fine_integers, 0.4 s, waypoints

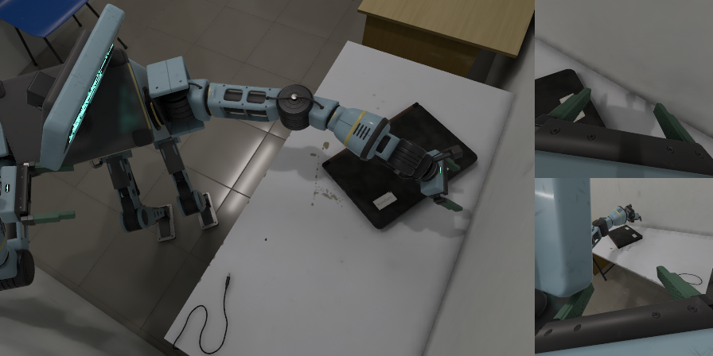R 364 -5 1107, 1 91 -42, 100 0 1, 110. L 530 906 856, 32 69 -65, 91 -42 0, 110. Camera 827 386 1807, -45 4 -89, 27 96 -9
36437,-490,110710,-15211,-15261,-9841,11000,52953,90601,85560,-21071,-13417,-9737,11000

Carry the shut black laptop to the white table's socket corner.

36427,-504,110710,-15211,-15258,-9841,11000,53035,90553,84412,-21073,-13416,-9738,6169
